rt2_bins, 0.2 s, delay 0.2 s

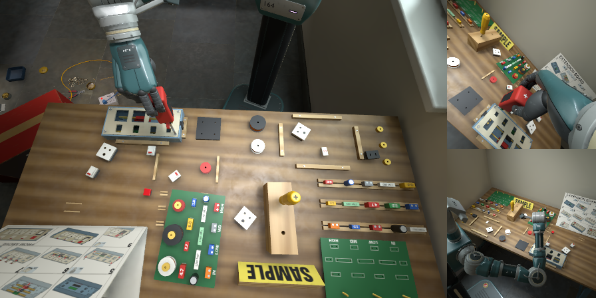R 549 -156 246, 2 1 -100, 81 59 2, 36, tips 16 21 124, 23 71 125, 5 71 125, -10 43 56, -22 42 51. Base. Camera 734 93 667, -30 -12 -95, -40 92 1

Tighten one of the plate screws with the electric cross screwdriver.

0 128 129 127 128 128 128 200 128 128 128 128 128 128 128 128 128 128 128 128 128 128 128 128 128 128
